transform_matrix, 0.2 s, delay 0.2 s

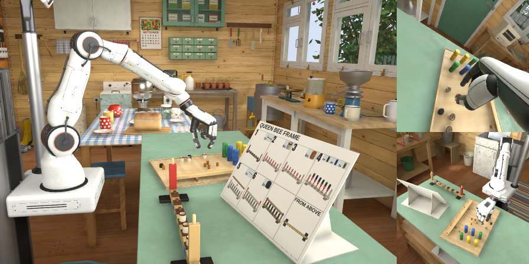R 640 202 83, -1 -1 -100, 98 -21 0, 15, tips 21 41 176, 22 92 178, 9 61 105, -14 57 94, -30 56 84. Base. Camera 386 -1229 486, 15 96 -23, 99 -15 1
matrix: 0.207 0.978 -0.007 0.640 0.978 -0.207 -0.011 0.202 -0.012 -0.004 -1.000 0.083; gripper: 0.015; thumb: 0.021 0.041 0.176; index: 0.022 0.092 0.178; middle: 0.009 0.061 0.105; ring: -0.014 0.057 0.094; little: -0.030 0.056 0.084
base: 0.000 0.000 0.000

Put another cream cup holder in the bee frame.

matrix: 0.205 0.979 -0.003 0.642 0.979 -0.205 -0.002 0.230 -0.003 -0.003 -1.000 0.061; thumb: 0.021 0.041 0.177; middle: 0.009 0.062 0.105
